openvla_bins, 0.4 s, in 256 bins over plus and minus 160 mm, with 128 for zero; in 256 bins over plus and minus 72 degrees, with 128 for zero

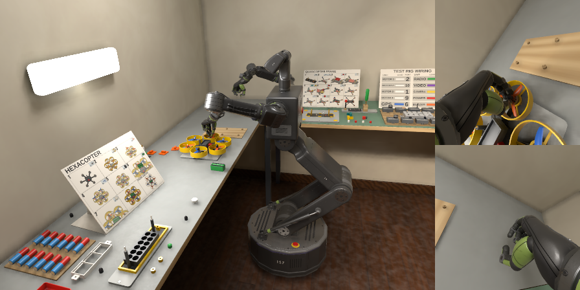R 155 -350 2256, 7 92 39, -77 -20 60, 11, tips 17 29 106, 18 65 108, 6 44 74, -10 40 66, -21 39 59. L -38 -67 1958, 5 90 43, 61 31 -73, 4, tips 10 -38 123, 24 -60 125, 6 -55 123, -10 -42 56, -22 -41 51. Base. Camera 1590, -8 -92 -39

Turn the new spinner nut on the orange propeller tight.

128 128 129 128 128 128 28 128 128 128 128 128 128 128 128 128 128 128 128 128 128 128 127 126 131 121 50 96 25 128 129 128 128 128 128 128 126 128 128 128 128 128 128 128 128 128 128
